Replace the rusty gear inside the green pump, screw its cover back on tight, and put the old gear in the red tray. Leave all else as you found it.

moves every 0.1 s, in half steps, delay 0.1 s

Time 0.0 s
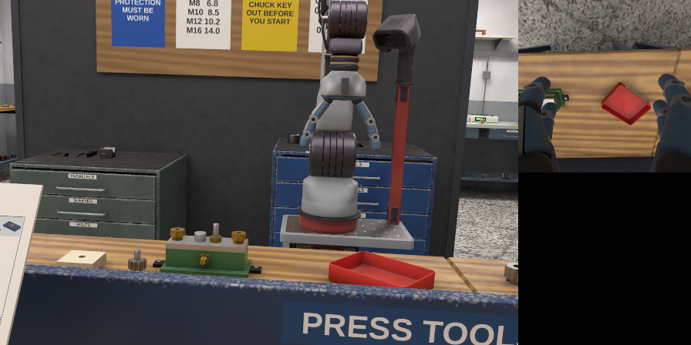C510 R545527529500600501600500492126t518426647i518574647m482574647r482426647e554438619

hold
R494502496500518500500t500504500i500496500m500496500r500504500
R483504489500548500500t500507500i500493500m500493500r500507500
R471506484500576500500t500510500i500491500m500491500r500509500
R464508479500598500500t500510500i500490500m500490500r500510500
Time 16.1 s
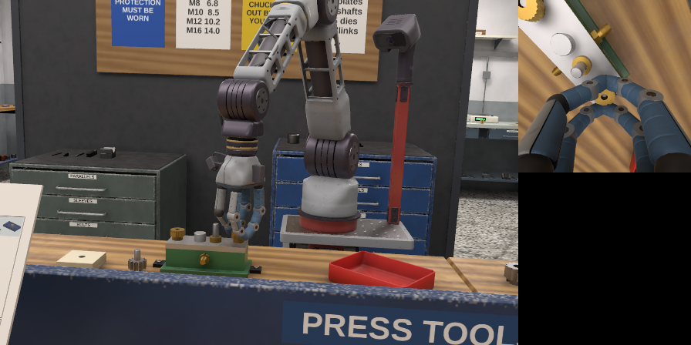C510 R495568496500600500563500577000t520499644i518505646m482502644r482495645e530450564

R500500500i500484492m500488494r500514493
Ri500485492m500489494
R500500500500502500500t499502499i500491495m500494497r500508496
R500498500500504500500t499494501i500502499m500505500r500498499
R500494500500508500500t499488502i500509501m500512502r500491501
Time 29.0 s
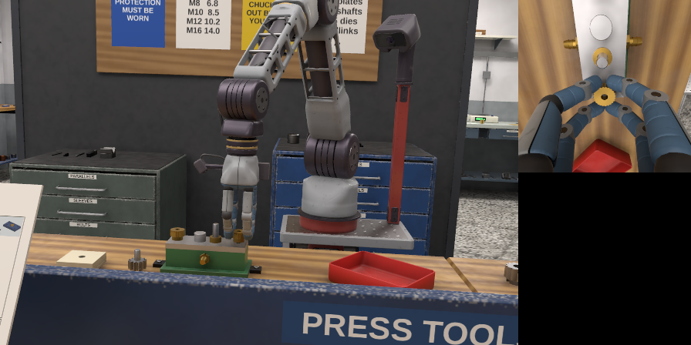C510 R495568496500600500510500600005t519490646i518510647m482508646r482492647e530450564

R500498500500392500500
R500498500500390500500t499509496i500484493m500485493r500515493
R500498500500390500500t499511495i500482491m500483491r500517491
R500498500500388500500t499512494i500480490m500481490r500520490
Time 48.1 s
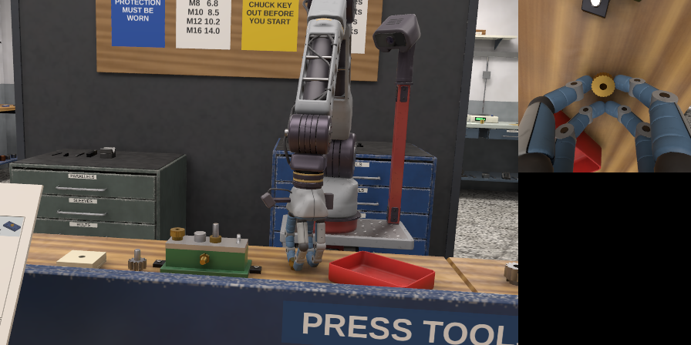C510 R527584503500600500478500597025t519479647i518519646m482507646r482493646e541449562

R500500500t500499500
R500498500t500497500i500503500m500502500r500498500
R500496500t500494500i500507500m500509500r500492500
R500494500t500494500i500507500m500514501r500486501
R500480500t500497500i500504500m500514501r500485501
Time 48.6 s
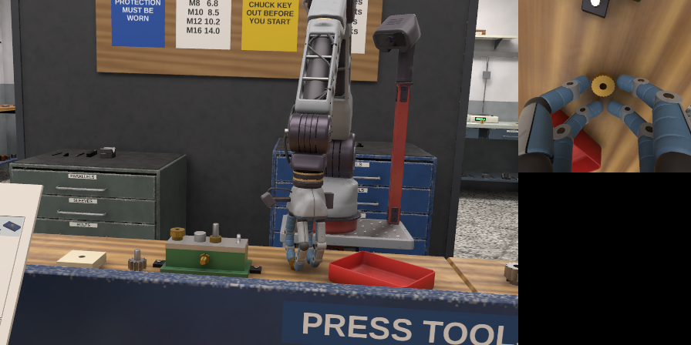C510 R527583503500600500478500597035t519474647i518524647m482512646r482488646e541449563

R498464500i500501500m500510500
R486446499500504500500t500502500i500499500m500505500
R468434497500510500500
R440432497500518500500t500503500
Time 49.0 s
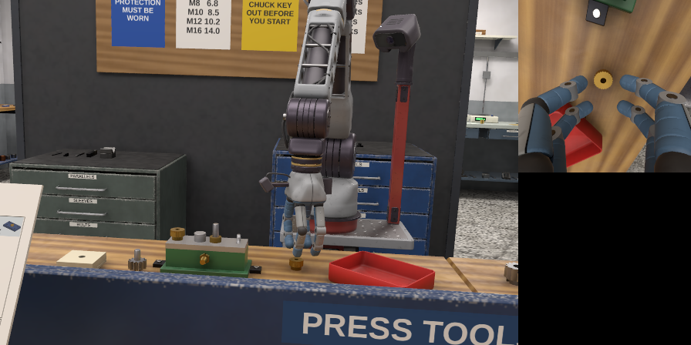C510 R525574502500600500480500598038t519473647i518526647m482524646r482476647e542446568

R414440495502526500500i500499500m500501500
R400452494502532500500t500501500
R396462493500534500500
R392472495500536502500
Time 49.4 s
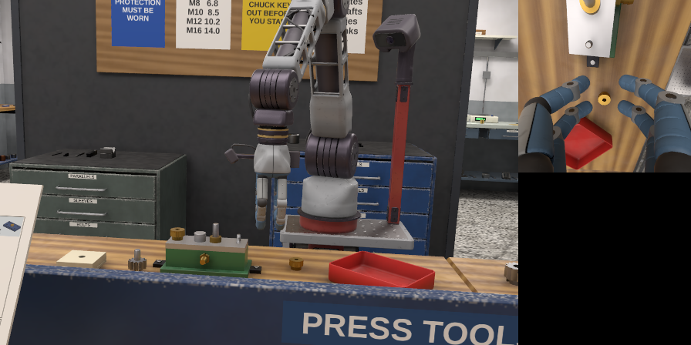C510 R507562501501600500500500600034t519475647i518525646m482525646r482475647e538445572

R390478495500536502500
R388486493500536500500
R390492493500536500500
R398502493502532502500
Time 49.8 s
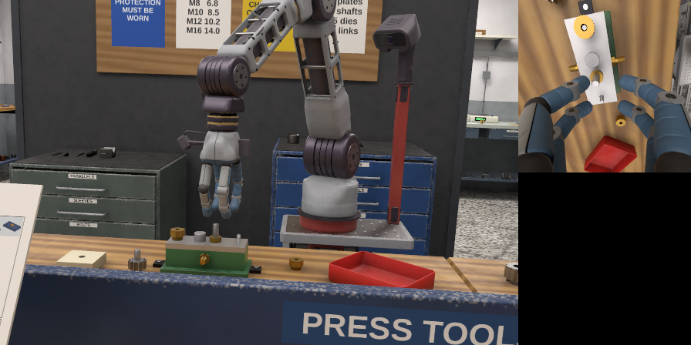C510 R483558500501600500527500596034t519475647i518525646m482525646r482475647e528448570

R410508494500528502500
R436516497500520502500
R464518499500512502500
R486514499
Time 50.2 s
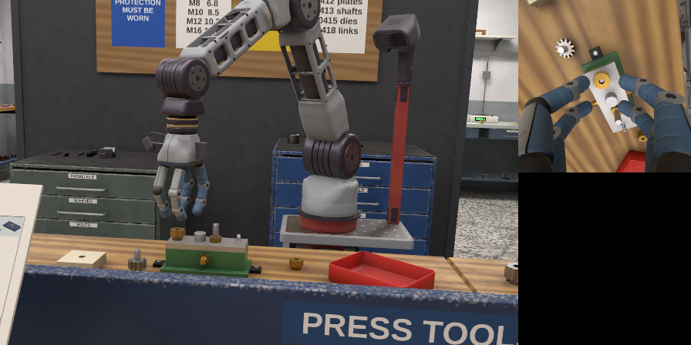C510 R466560499500600500544500590034t519475647i518525646m482525646r482475647e518453565

R496504500500502500500
hold
R500500500
R500502500t500502500i500499500m500499500r500502500
R500514498t500505500i500495500m500495500r500506500
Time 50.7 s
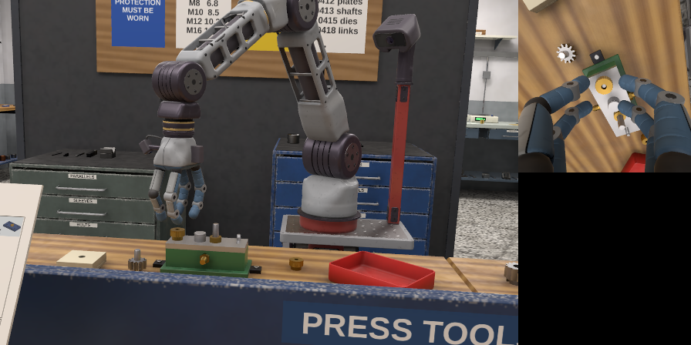C510 R465561499500600500546500589034t519475647i518525646m482525646r482475647e517454564

R502524498500498500500t500505500i500492500m500492500
R502530500t500505500i500495500m500495500r500506500
R500528500t500505500i500495500m500495500r500506500
R500524500t500501500i500499500m500499500r500502500
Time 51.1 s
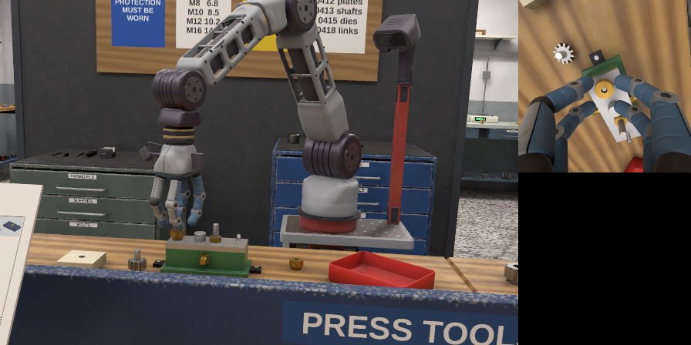C510 R465565498500600500545500589023t519481647i518519647m482519647r482481647e516455563

R500516500t500506498i500490497m500490497r500510497
R500508500t500502500i500499500m500499500r500501500
Rt500502499i500497499m500497499r500504498
Rt500509497i500488496m500488496r500512495
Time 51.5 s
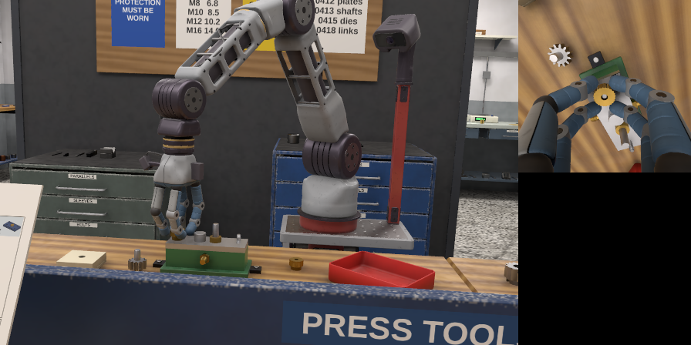C510 R465569498500600500545500589012t519485646i518514645m482514645r482488646e515456561

Rt500501500i500499500m500499500r500501500
Rt500504499i500494498m500494498r500506498
R500500500t500508497i500489495m500489495r500513495
R500500500500498500500t500512495i500483492m500483492r500518492
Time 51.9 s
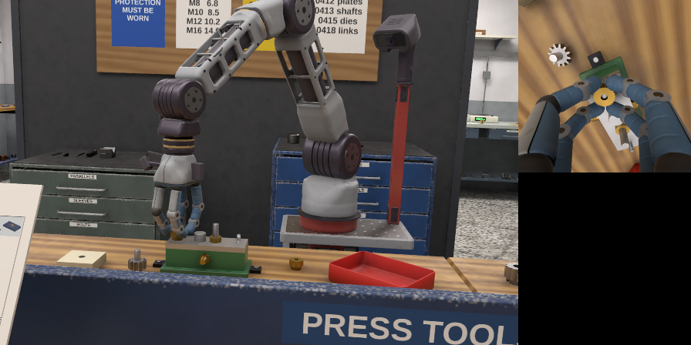C510 R465569498500600500545500589004t519489645i518509644m482509644r482492644e515456561

R500500500m500485493r500516492
R500500500500498500500t500506498i500491497m500490497r500511496
R500500500500494500500
R500500500500488500500i500490496m500490496r500511495
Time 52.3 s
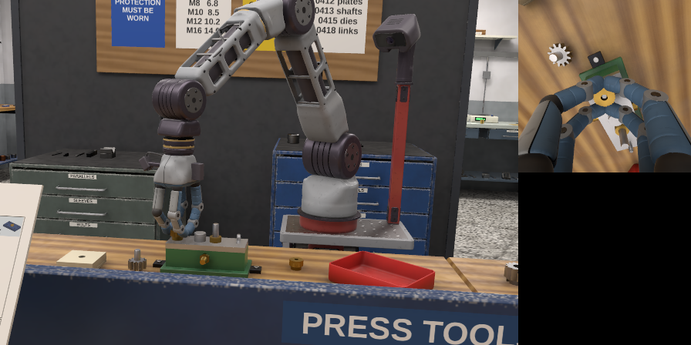C510 R465569498500600500544500590000t519493644i518506643m482506644r482495644e515456561

R500500500500474500500t499506497m500489495r500512494
R500500500500454500500
R500500500500426500500
R500500500500402500500
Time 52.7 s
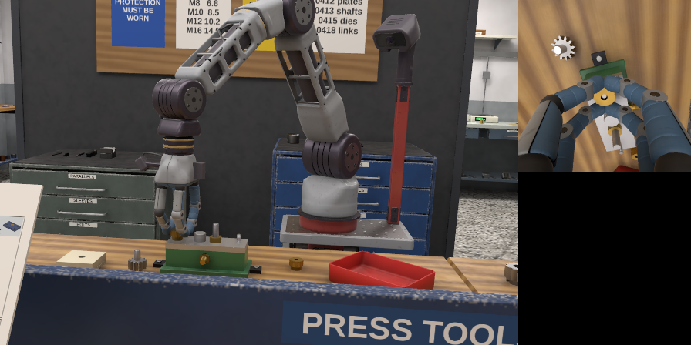C510 R465569498500600500525500597000t519493644i518506644m482506644r482494645e515456561

R500500500500392502500
R500500500500390502500t499507497i500488495m500488495r500513494
R500500500500390500500t500509496i500486493m500486493r500516492
R500500500502390500500t500510495i500484492m500484492r500518491
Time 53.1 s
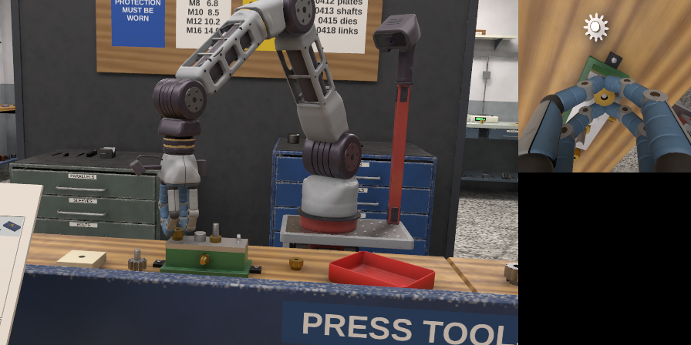C510 R465569498500600500450500587000t519494644i518506644m482506644r482494644e515456562

R502500500500388500500t500511495i500483491m500483491r500519490
R502500500500388500500t499511495
R500500500500390500500m500482491
R500500500500390500500i500482491
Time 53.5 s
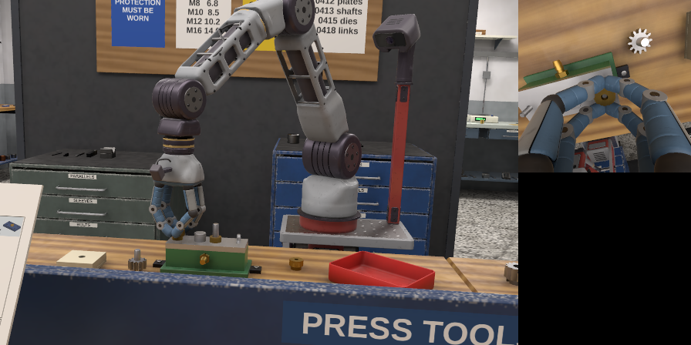C510 R465569498500600500405500532000t519494644i518506644m482506644r482495644e515456562

R500500500500390500500
R502500500500390500500r500519490
R502500500500388500500t499508496
R502500500500388500500
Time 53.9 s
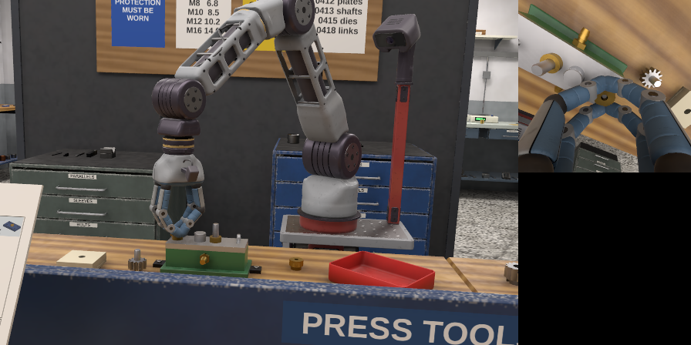C510 R465569498500600500417500444000t519498643i518504644m482506644r482495644e515456561

R502500500500390500500
R502500500500390500500m500481491r500520490
R502500500502390502500
R500500500502390502500
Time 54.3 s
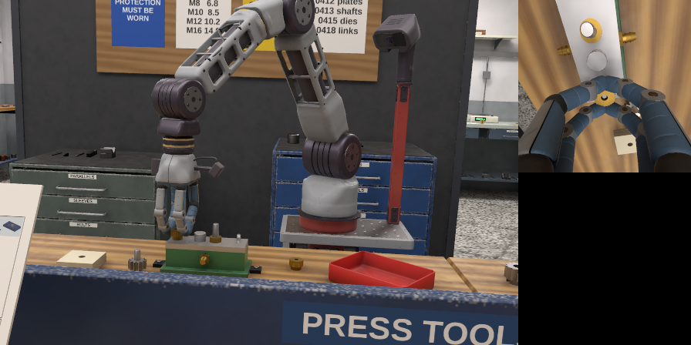C510 R465569498500600500476500403000t519498643i518504644m482506644r482495645e515456562

R500500502500388500500i500483491m500481490
R500500502500388498500
R500500500502390500500
R500500500502390500500t499509495
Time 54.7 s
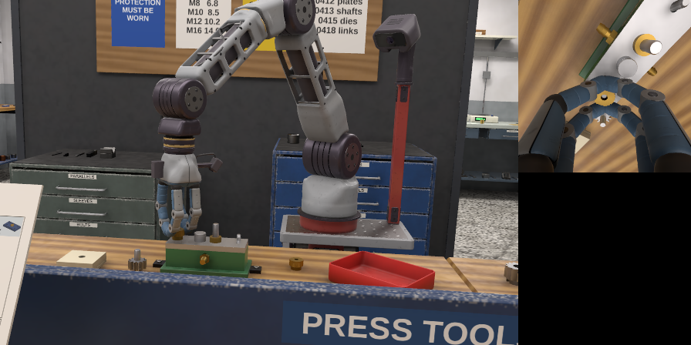C510 R465569498500600500564500423000t519498643i518504644m482506645r482495645e515456562

R500500500500390500500r500521489
R500500500500390500500t499508497i500486493m500483492r500519491
R500500500500390500500t499509495i500484491m500481490r500521489
R500502500500392500500i500483491
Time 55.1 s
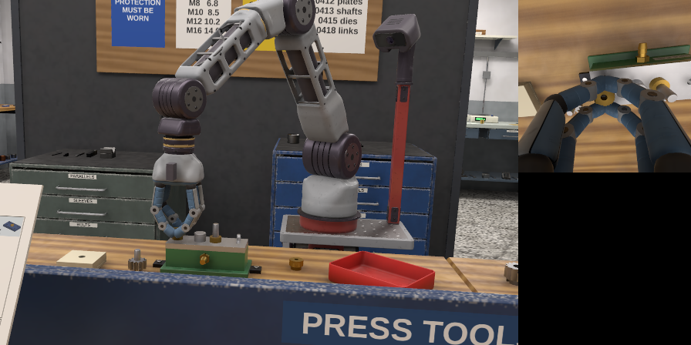C510 R465569498500600500600500494000t519498644i518503644m482506645r482495645e515456562

R500502500500408500500t499507496i500486493m500483492r500518491
R500502500502428502500t499509496i500484492m500481491r500520490
R500502500502460502500i500483491m500480490r500522489
R500502500500486500500t499508496i500484492m500482491r500520490
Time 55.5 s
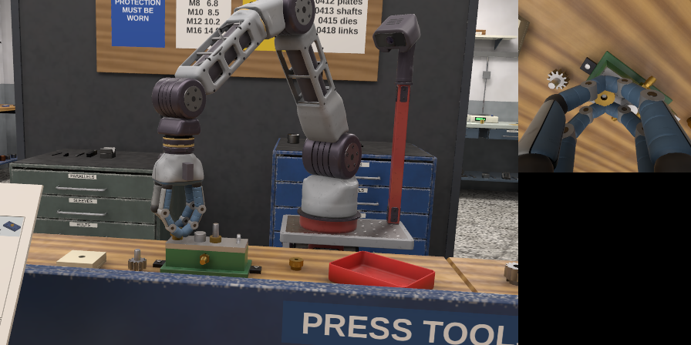C510 R465568498500600500581500558000t519498644i518504644m482506645r482495645e515456562

Rt499510494i500482490m500480489r500522488
hold
hold
R500502500500504500500t499505497i500488494m500487493r500515492
R500500500500506500500t499495501i500501499m500499498r500501498
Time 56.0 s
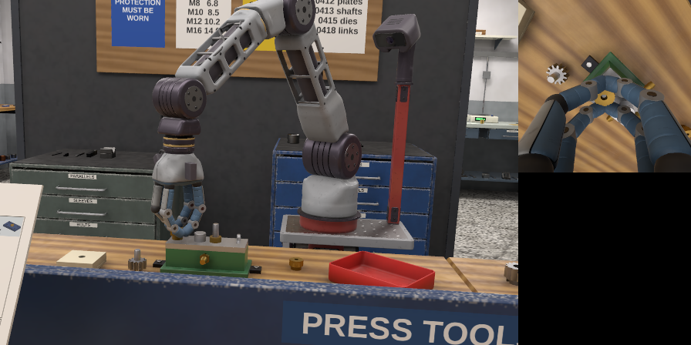C510 R465568498500600500577500563000t519498644i518504644m482505645r482495646e515456562

R500500500500510500500t499488503i500510502m500508501r500492501
R500496498500516500500t499488503i500512503m500509502r500491502
R500492498500536500500t499489502i500512503m500509502r500490502
R500488500500558500500i500509502m500505501r500492501
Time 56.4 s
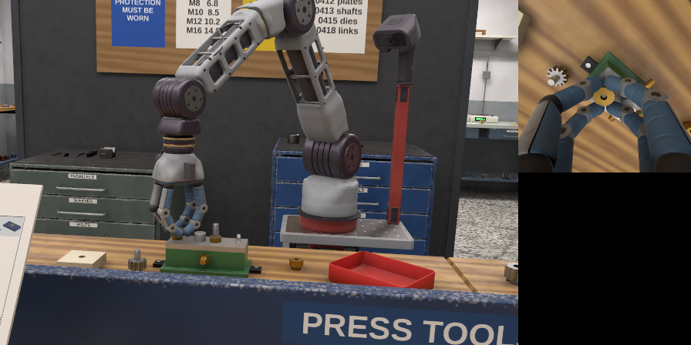C510 R465568498500600500582500558006t519488646i518510646m482511646r482490646e515456562

R500492500500584500500t500499500i500502500m500501500r500498500
R500496500500606500500t500502500i500499500r500501500
R500500500500614500500
R500498500500616500500
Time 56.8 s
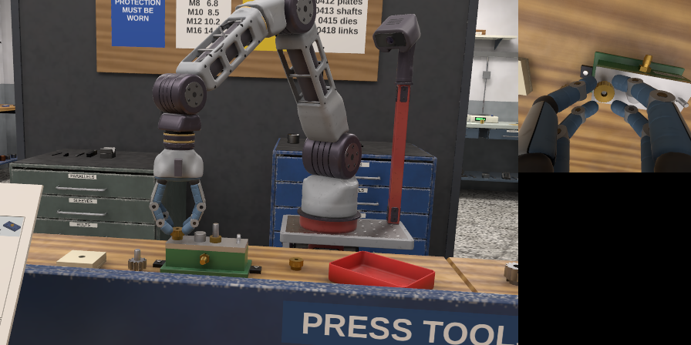C510 R465567498500600500600500502017t518484647i518516647m482515647r482484647e516456562

R500500500500618498500
R500500500498618500500
R500500500500616500500
R500500500500616500500
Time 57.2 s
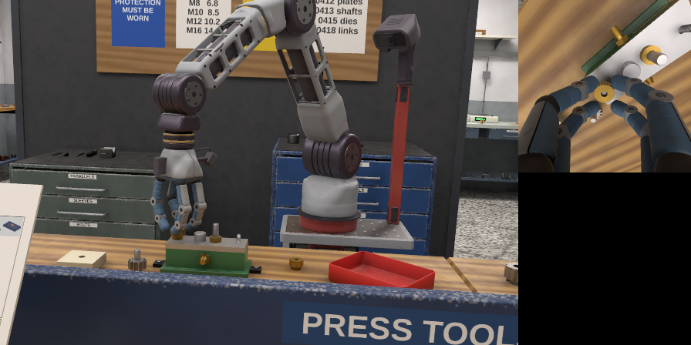C510 R465566498500600500565500424014t518485647i518515647m482515647r482485647e516456562

R500502500498616500500
R500500502498616500500
R500500500500616498500
R500500500500618498500
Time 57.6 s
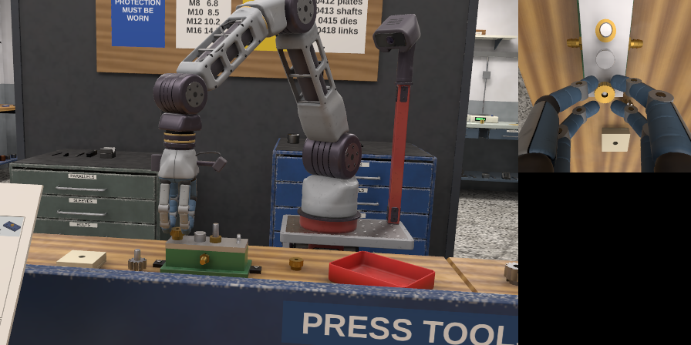C510 R465566498500600500485500401014t518485647i518515647m482515647r482485647e516455562

R500500500500618500500
R500500500500616500500
R500500500498616500500
R500500500498616500500
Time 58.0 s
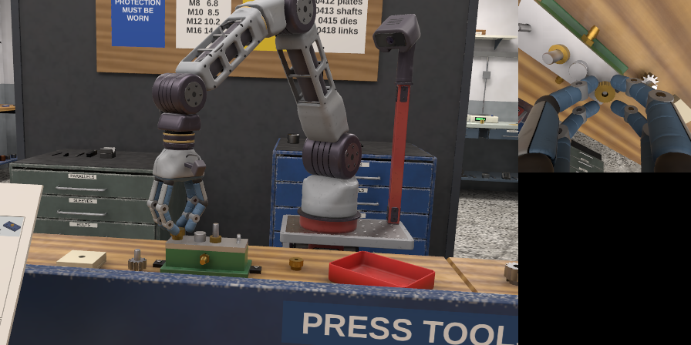C510 R465566498500600500420500439014t518485647i518515647m482515647r482485647e515456562

R500500500500616500500
R500500500500618500500
R500500500500618500500
R500500500500616500500
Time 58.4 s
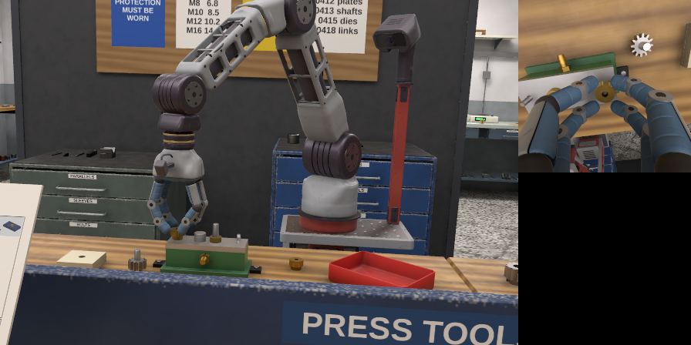C510 R465566498500600500405500533014t518485647i518515647m482515647r482485647e515456562

R500500500500616500500
R500498500500616500500
R500500500498616500500
R500502500498614500500
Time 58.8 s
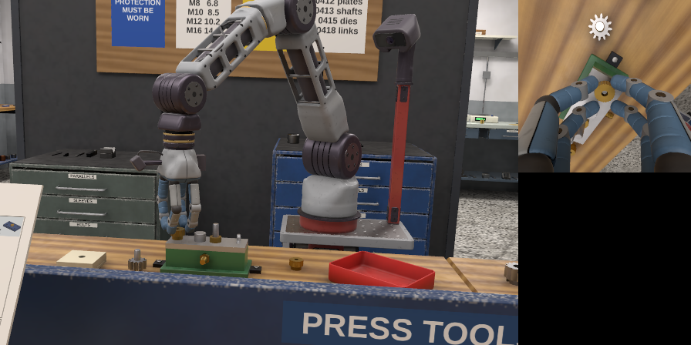C510 R465566498500600500464500593014t518485647i518515647m482515647r482485647e515456562

R500506500500596500500
R500510500500574500500
R500510500500548500500
R500508500500526500500
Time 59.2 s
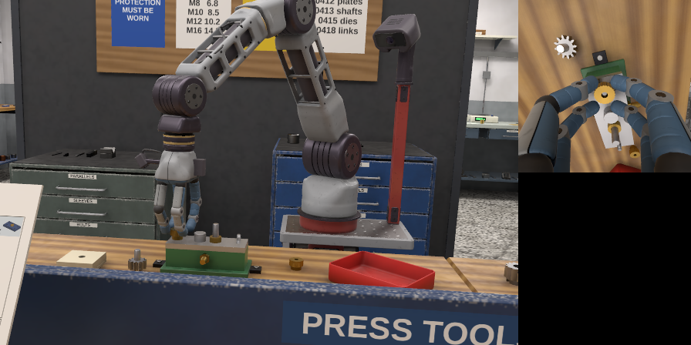C510 R465568498500600500534500594014t518485647i518515647m482515647r482485647e515456562

R500506500500512500500
hold
R500500500
hold
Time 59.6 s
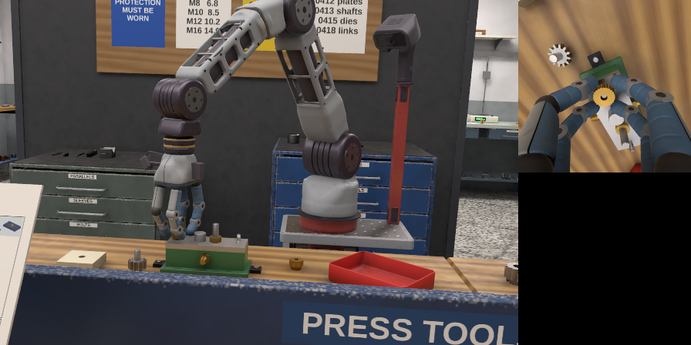C510 R465569498500600500546500589014t518485647i518515647m482515647r482485647e515456562

Rt500502500i500497500m500498500r500503500
Rt500505500i500494500m500495500r500506500
R500500500500498500500t500505500i500494500m500495500
Rt500505500i500494500m500495500r500506500
R500500500500496500500t500500499m500495500r500506500
R500500500500494500500t500499499i500499499m500495500r500506499
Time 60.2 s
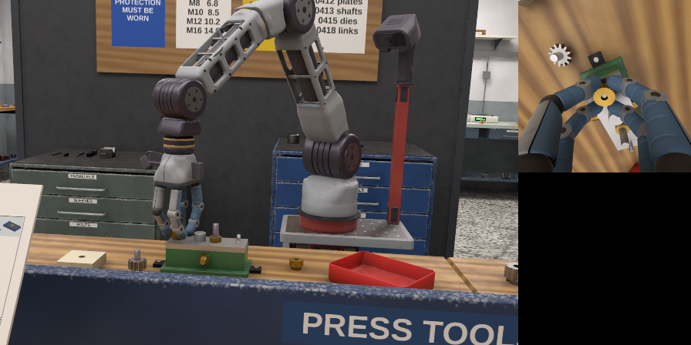C510 R465569498500600500545500589005t518489647i518510648m482510647r482490647e515456562

R500500500500490500500t500503499i500496498m500498499r500504498
R500500500500474500500t500509497i500487494m500490495r500511494
R500500500500454500500t500514495i500480491m500484492r500517491
R500500500500426500500m500485492
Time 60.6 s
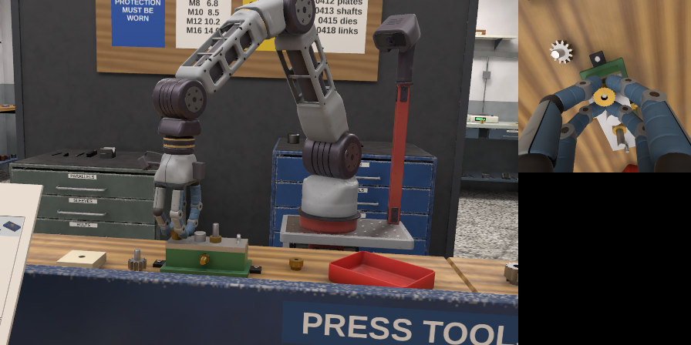C510 R465569498500600500535500594001t518491646i518508647m482507646r482494647e515456562

R500498500500402500500r500516492
R500498500500392500500m500486493
R500498500500390500500t500510495i500483491m500485492r500517491
R500498498502388502500t500512494i500481490m500483491r500519490
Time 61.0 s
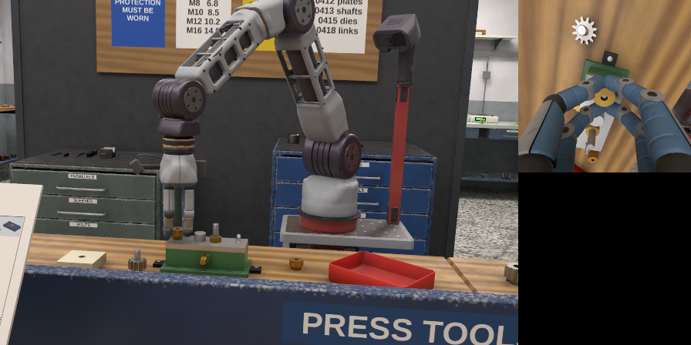C510 R465569498500600500470500595000t519494646i518506646m482506646r482494646e515456562

R500498498500388502500t499513493i500479488m500481489r500521488
R500498500500388500500t499513493i500478488m500480489r500522488
R500498500500390500500
R502498500500390500500
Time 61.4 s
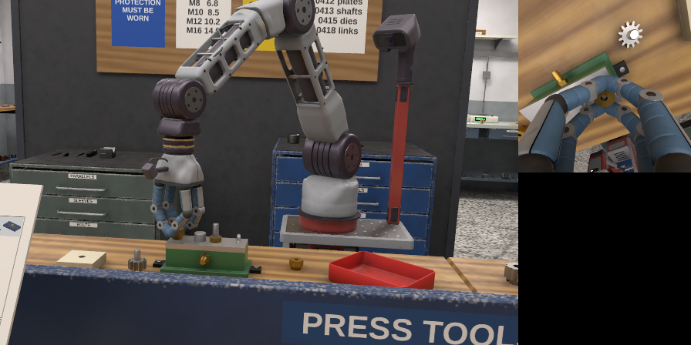C510 R465569498500600500409500542000t519498644i518504645m482506645r482495646e515456561

R502498500500390500500
R500498500502388500500m500479489r500522488
R500498500502388500500
R500498500500390500500
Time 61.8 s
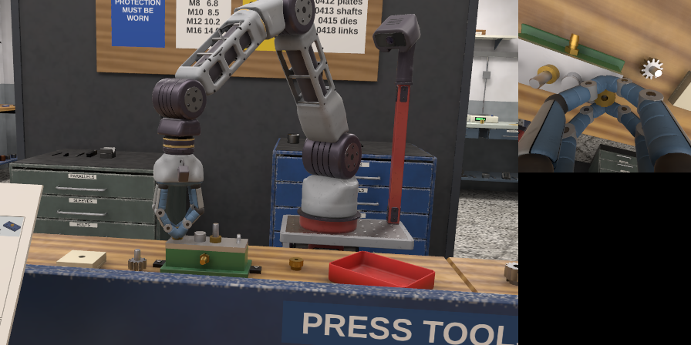C510 R465569498500600500408500461000t519498644i518504645m482506645r482495646e515456561

R502498500500390500500
R502498500500388500500
R500498500500388500500
R500498500500390500500
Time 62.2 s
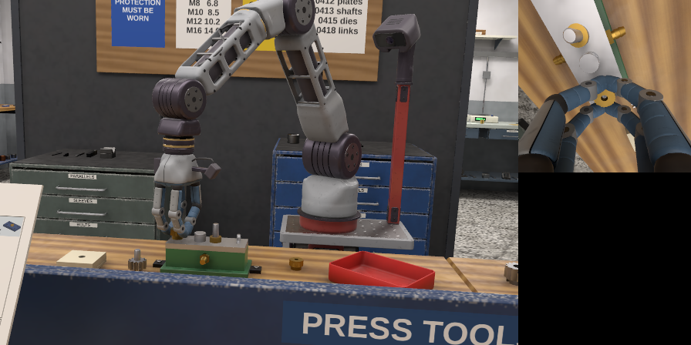C510 R465569498500600500456500410000t519498644i518504646m482506646r482495646e515456561

R500498500502390500500
R500498500502390500500
R500498500500388500500
R500498500500388500500
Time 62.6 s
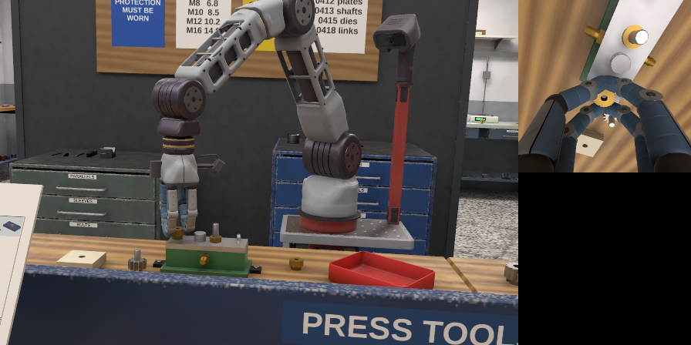C510 R465569498500600500546500411000t519498644i518504645m482506646r482495646e515456561

R500498500500390502500
R500498500500390502500
R500498500500390500500
R500498500500388500500
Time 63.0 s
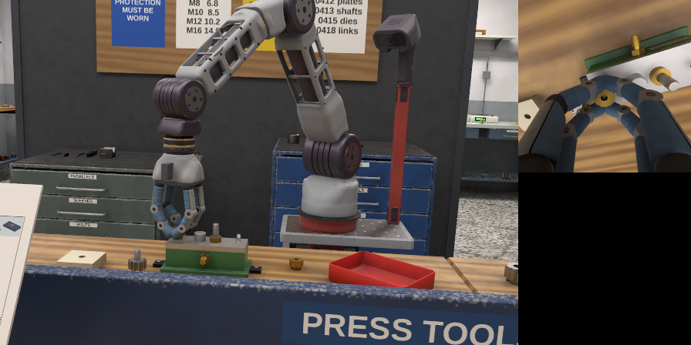C510 R465569498500600500597500474000t519498644i518504645m482506646r482495646e515456562

R500498500500392500500
R500498500500408500500
R500498500500430500500
R500498500500460502500
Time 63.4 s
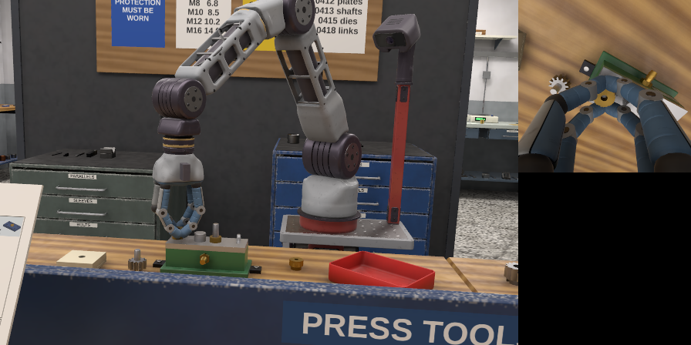C510 R465569498500600500587500549000t519498644i518504645m482506646r482495646e515456562

hold
R500498500500498500500
hold
hold
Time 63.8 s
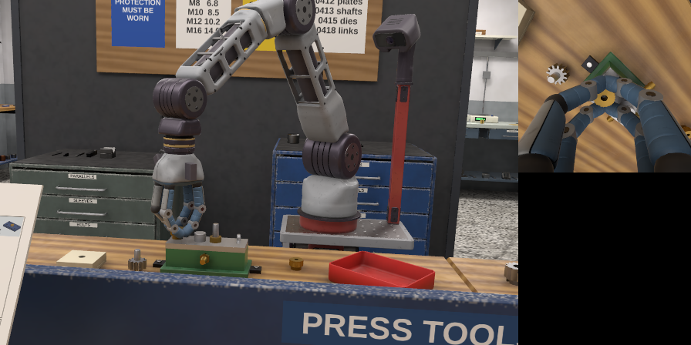C510 R465569498500600500577500563000t519498644i518504645m482506646r482495646e515456562

hold
hold
hold
R500496498
hold
hold
R500500500
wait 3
R500498500500502500500t499509495i500481489m500481489r500521488
R500496498500504500500t499502498i500490494m500490494r500511493
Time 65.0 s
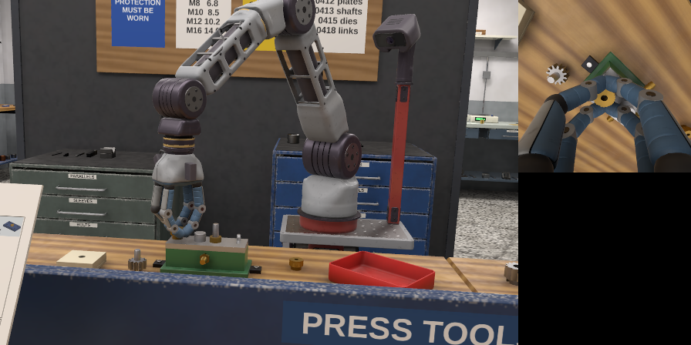C510 R465569498500600500577500563000t519498644i518504645m482506646r482495646e515456562

R500494498500508500500t499492501i500505499m500503499r500497498
R500492498500516500500t499487503i500512502m500509501r500490501
R500486498500534500500t499486503i500514502m500510501r500490501
R500486500500558500500t500490502i500512502m500508501r500491501
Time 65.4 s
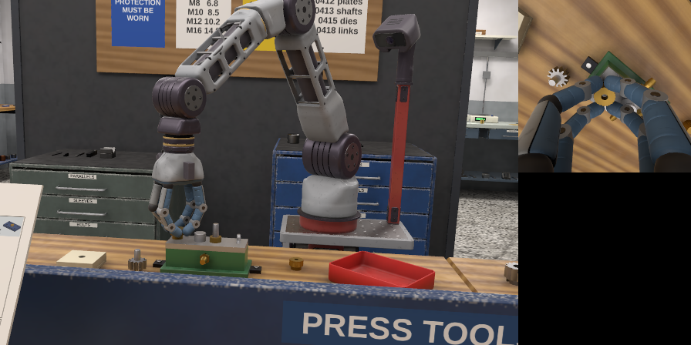C510 R465568498500600500584500555006t518488646i518510646m482511646r482489646e515456562

R500492500500584500500t500497501i500506501m500503501r500496501
R500496502500606500500t500501500i500500501m500500501r500500501
R500498502500614500500t500503500i500498500m500499500r500501500
R500500500500616500500
